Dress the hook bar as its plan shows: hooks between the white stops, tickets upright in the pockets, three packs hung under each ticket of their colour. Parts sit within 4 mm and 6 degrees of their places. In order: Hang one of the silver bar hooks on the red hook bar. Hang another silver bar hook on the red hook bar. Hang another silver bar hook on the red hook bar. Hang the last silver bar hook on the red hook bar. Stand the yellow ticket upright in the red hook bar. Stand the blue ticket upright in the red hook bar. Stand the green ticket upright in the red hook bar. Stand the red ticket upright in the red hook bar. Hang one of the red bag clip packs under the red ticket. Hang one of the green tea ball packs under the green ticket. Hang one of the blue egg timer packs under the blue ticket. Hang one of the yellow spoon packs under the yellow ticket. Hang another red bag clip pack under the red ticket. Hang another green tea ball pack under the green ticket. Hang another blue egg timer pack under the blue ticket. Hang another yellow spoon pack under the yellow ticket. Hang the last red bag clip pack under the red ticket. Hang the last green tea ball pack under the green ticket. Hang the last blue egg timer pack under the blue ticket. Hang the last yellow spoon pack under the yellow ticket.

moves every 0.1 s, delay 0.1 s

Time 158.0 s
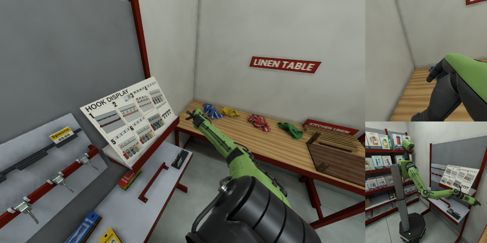C538 R514634433449565557560479577048t515504624i515590625m506544574r490540566e558609321 E456538

R491551484495495501500
R491550482495495502500
R492550480495495502500
R492549477496495502500
R492547475496495502500
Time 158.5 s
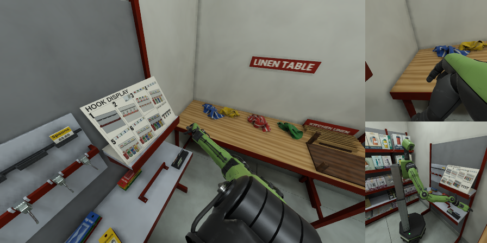C538 R509664421442568545552489585048t515504624i515590625m506544574r490540566e554617314 E456538

R492546473496495502500
R491544472496496502500
R492542472495496502500
R494536474496497501500
R495530477496498501500
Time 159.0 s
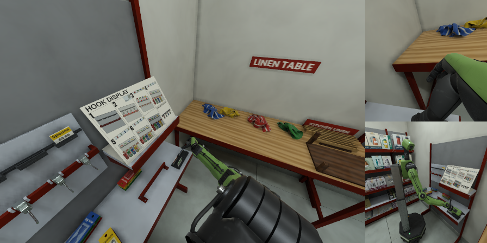C538 R505684408437569536547497588048t515504624i515590625m506544574r490540566e550624306 E456538

R496521482497499501500
R498514488498499501500
R499507494
R499503497
hold
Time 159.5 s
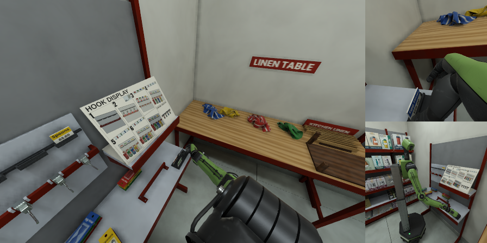C538 R504691402436569533545500589048t515504624i515590625m506544574r490540566e549626303 E456538

hold
R497503502
R494507503
R490510505
R489512505
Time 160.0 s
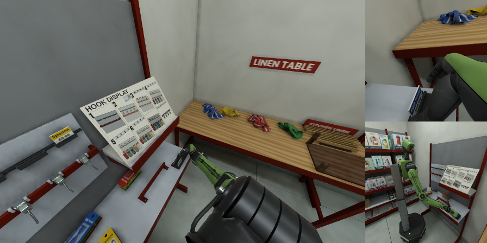C538 R502694403435569533545500589048t515504624i515590625m506544574r490540566e544627305 E456538

R490510504
R493507504
R494505503
R495504502
hold
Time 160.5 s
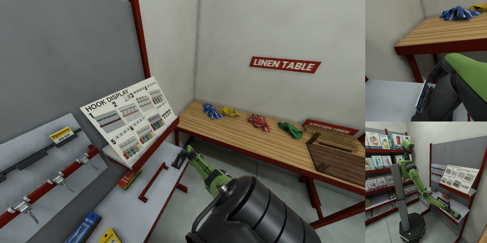C538 R497698405435569532545500589048t515504624i515590625m506544574r490540566e536626309 E456538

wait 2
Rt500505500i500496500
R500500500500500500500
Rt500505500i500496500
Rt500505500i500495500
Rt500504500
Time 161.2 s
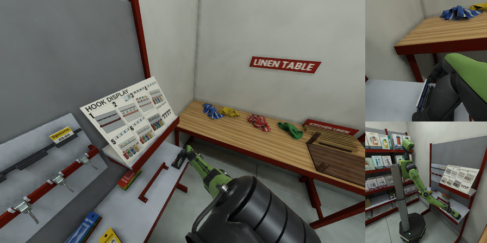C538 R497698405435569532545500589041t515508624i515586625m506544574r490540566e535626309 E456538

Rt500504500i500495500
Rt500504500i500495500
Rt500499500i500499500
Rt500504500i500495500m500500499r500500499
Rt501507500i501494500m500500497r500500497
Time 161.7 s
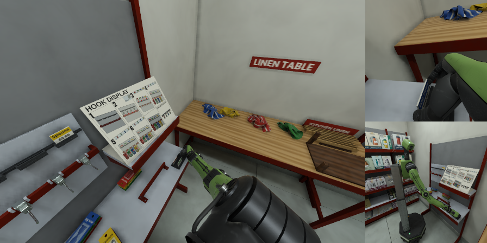C538 R497698405435569532545500589037t515511624i515582626m506544574r490540566e535626309 E456538

Rt501508500i501493500
Rt501508499i501493499m500500497r500500497
Rt500508499m500500497r500500497
Rm500500497
Rm500500497r500500497
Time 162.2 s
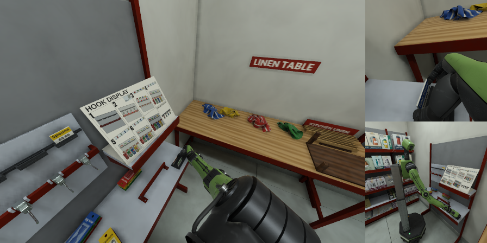C538 R497698405435569532545500589035t515512624i515581625m506544569r490540561e535626309 E456538

R500498500
R500494500m500500497r500501498
R500488500
R500483500
R501477502501501500500m500501499r500501499
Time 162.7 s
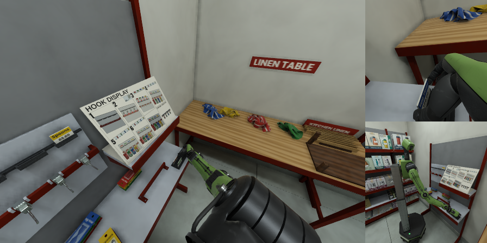C538 R497692405436569533545500589035t515513624i515581625m506544565r490541558e540626307 E456538

R503471506501501499500
R505464512502502498500
R507459516502503497500
R509455519503504496500
R511452521503504495500
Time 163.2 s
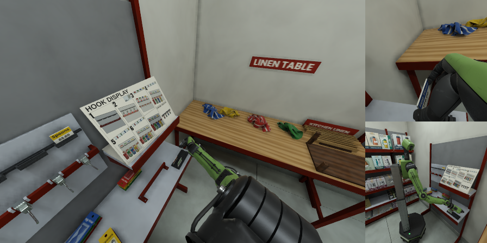C538 R501674412440571538549495587035t515513624i515581625m506545565r490542557e549623309 E456538

R512451522504504494500
R513450521504505495500
R513450519504506495500
R513449518504506495500
R514448516504506495500
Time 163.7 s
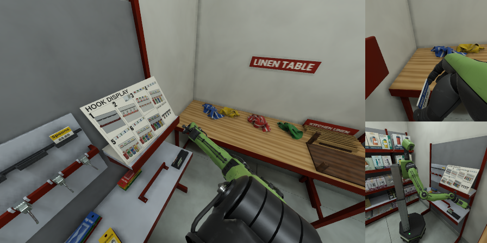C538 R508647423452573548556484581035t515513624i515581625m506545565r490542557e555614316 E456538

R515448514504507495500
R515447512504507495500
R516447510505507496500
R516447508505507496500
R516447505505507496500
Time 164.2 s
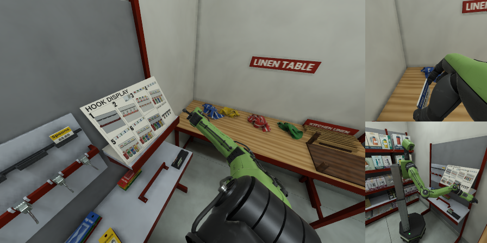C538 R517619430464572559564473572035t515513624i515581625m506545565r490542557e560604323 E456538

R516446503505507496500
R517446501505508497500
R518447498505508497500
R518447496505508497500
R518448493505509498500t502507500
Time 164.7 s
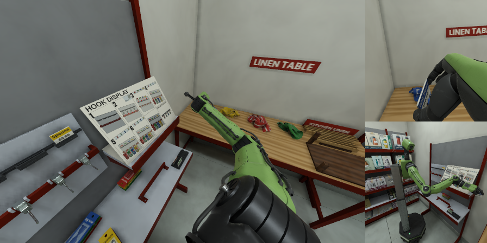C538 R526591430478568570572463559035t515513624i515581625m506545565r490542557e565592328 E456538

R519449491505509498500
R520449489505509498500
R520450487505509498500
R520452484505509499500
R520454483505509499500t499507500i500493500
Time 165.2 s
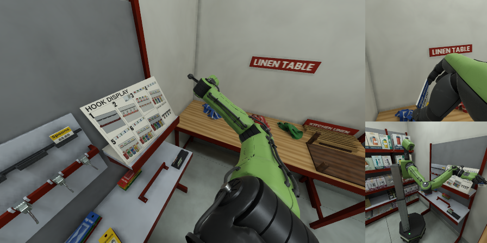C538 R537564425492562578579456543036t517512625i515581625m506545565r490542557e570580331 E456538

R518459483504508500500
R516466484504507500500
R513474486503506500500
R510482490502504500500
R506489494501502500500
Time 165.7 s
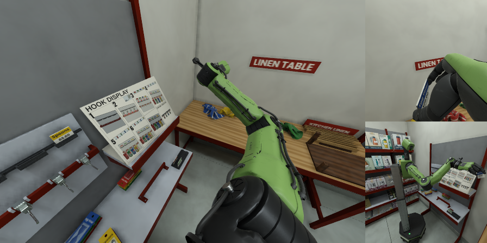C538 R545547418502557582584454530036t515512625i515581625m506545565r490542557e573572331 E456538

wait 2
R500500500500500500500
R500500499
hold
B498500503
B491500512
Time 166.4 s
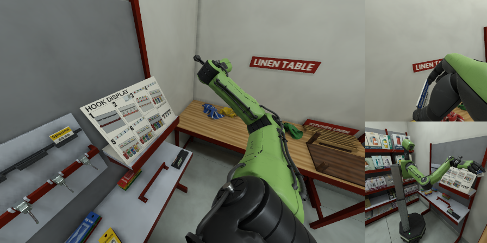C538 R546546417503556583584454529036t515512625i515581625m506545565r490542557e573571331 E456538

B482500526
R501499498 B472499541
R500498496 B463498554
B456497564
B451496571
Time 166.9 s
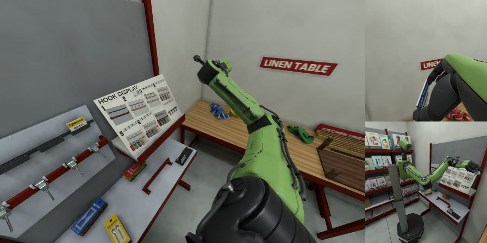C538 R545546417502556583584454529036t515512625i515581625m506545565r490542557e572571331 E456538

R500500500 B446496576
B444496577
B443495578
B445495577
B448496571
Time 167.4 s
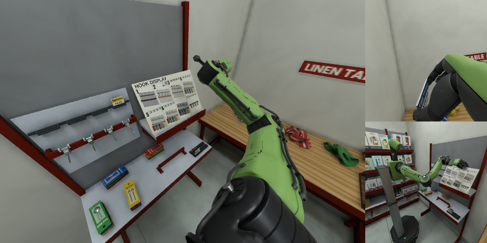C538 R545546417502556583584454529036t515512625i515581625m506545565r490542557e572571331 E456538

B453496563
B459497555
B467498544
R500500501 B476498531
B485499519
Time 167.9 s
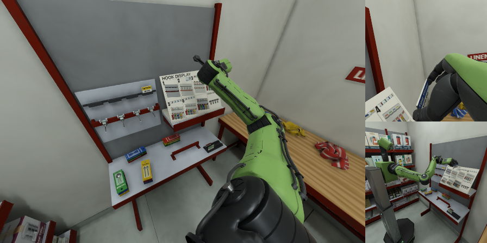C538 R545546417502556583584454529036t515512625i515581625m506545565r490542557e572571332 E456538

B494499507
R500501502 B500499508
R500500502 B501499519
R498500501 B500499534
B500499546
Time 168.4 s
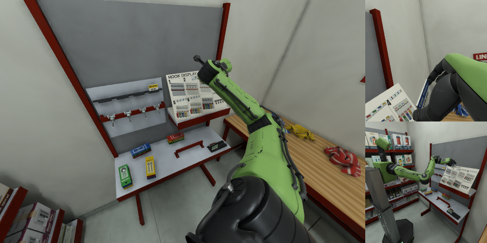C538 R546546417503556583584454529036t515512625i515581625m506545565r490542557e571571332 E456538

R497499498 B500499556
B500499564
B500499570
B500499575
R499500500t499508499 B500499577
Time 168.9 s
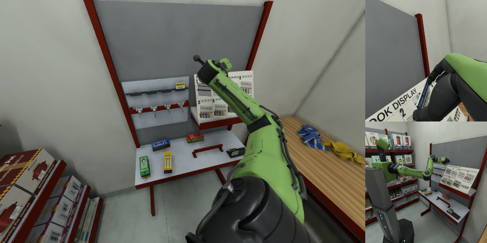C538 R545546417502556583584454529036t515512625i515581625m506545565r490542557e570571333 E456538

B501499578
B501499577
B500499574
B500499569
B501499560
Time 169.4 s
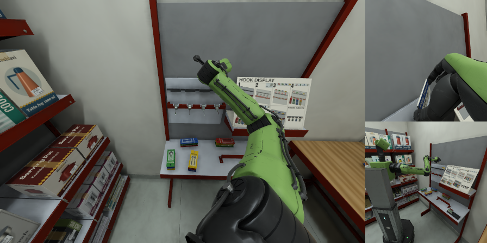C538 R545546417502556583584454529035t514513624i515581626m506545565r490542557e571571333 E456538

B501499551
B501498541
B500498530
R501499500 B500498518
R502499499
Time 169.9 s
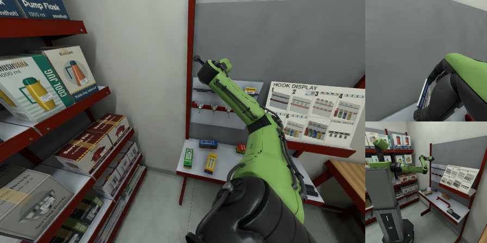C538 R546546417502556583584454529035t514513624i515581626m506545565r490542557e573571331 E456538

R502499499t502507499
hold
hold
hold
hold
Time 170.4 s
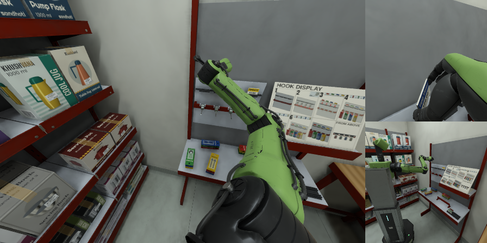C538 R546546417503556583584454529035t516512624i515581626m506545565r490542557e573571331 E456538

hold
R503499500500501501500 B500500500
R508499501500503503500
R515498503500506505500t499507500
R522498504500509508500
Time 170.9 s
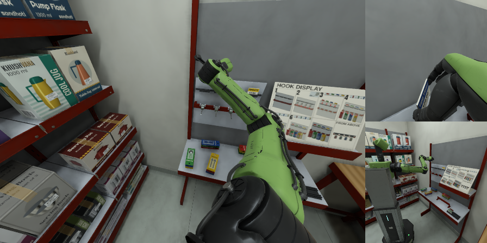C538 R548546417504556583586456526036t516512624i515581626m506545565r490542557e573571332 E456538

R530499505501512511500
R535501505501514512500
R538505505500516513500
R539509505499516514500
R536515505499516515500
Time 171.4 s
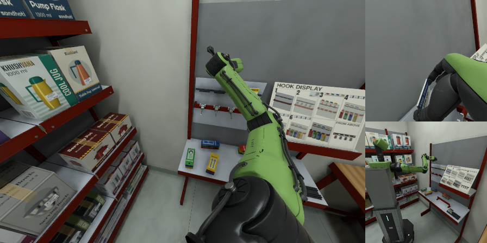C538 R566547420511558581597476504036t514512624i515581626m506545565r490542557e572569333 E456538

R533521505499515514500
R527527506497513512500
R521532507496511510500
R513532506496508507500
R507528505496505504500
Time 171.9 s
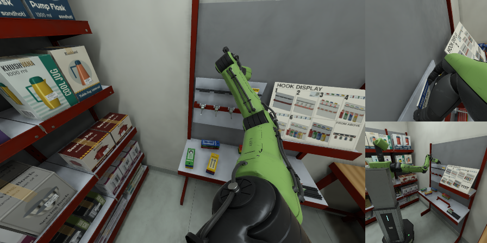C538 R581562424516566574598499480036t514512624i515581626m506545565r490542557e568571334 E456538

R502522503496503503500
R500515501
R500507500
R500503500499500500500
hold
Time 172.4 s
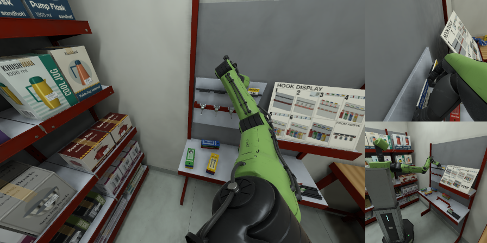C538 R582569425516569571597501477036t514512624i515581626m506545565r490542557e567573335 E456538

Rt502507499
hold
hold
hold
R499498499
